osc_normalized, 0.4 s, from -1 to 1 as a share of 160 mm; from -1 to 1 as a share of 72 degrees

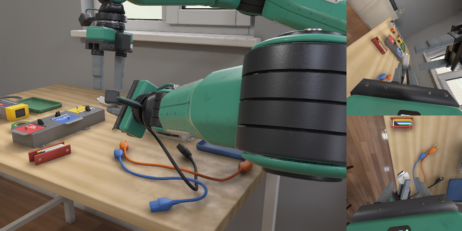R 675 -402 225, 8 14 -99, -51 -84 -16, 62. L 662 -387 175, 59 -79 -16, -40 -46 80, 13. Camera 572 367 392, -6 -95 -30, -100 6 0

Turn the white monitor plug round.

[-0.025, -0.006, -0.006, -0.008, 0.041, -0.232, -0.12, -0.002, 0.002, -0.003, 0.367, -0.492, -0.107, 1.00]
